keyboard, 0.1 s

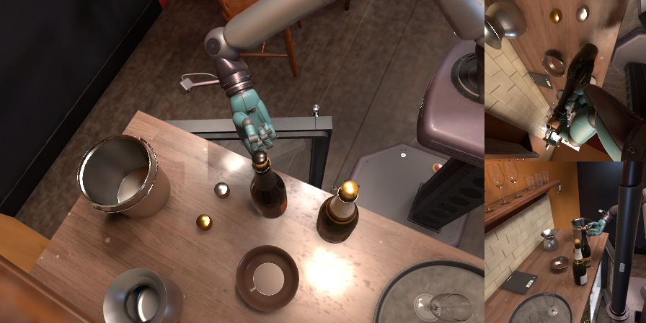R -61 653 281, 35 -17 -92, 4 98 -17, 6, tips 18 32 107, 18 63 108, 6 44 74, -10 40 66, -22 39 59. Camera 1855, -13 92 38, 99 14 0

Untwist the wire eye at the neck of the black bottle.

> s1
